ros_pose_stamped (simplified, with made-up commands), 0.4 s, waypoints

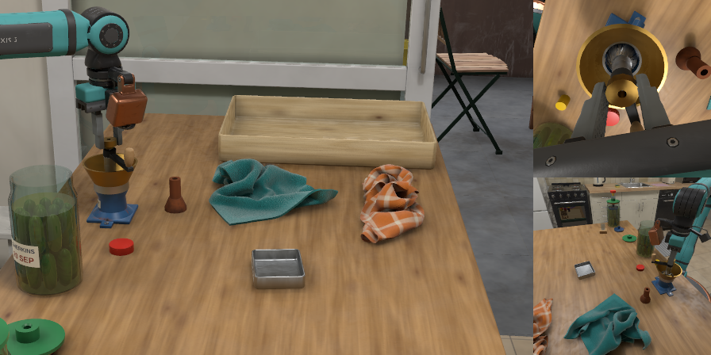R 290 242 165, 0 0 -100, 61 79 0, 30. Camera 1017 -1317 767, -23 90 -37, 97 25 1
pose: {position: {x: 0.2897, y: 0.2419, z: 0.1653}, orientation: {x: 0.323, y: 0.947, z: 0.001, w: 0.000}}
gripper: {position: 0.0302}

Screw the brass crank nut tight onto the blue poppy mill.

pose: {position: {x: 0.2898, y: 0.2415, z: 0.1645}, orientation: {x: 0.729, y: 0.685, z: 0.001, w: 0.001}}
gripper: {position: 0.0012}
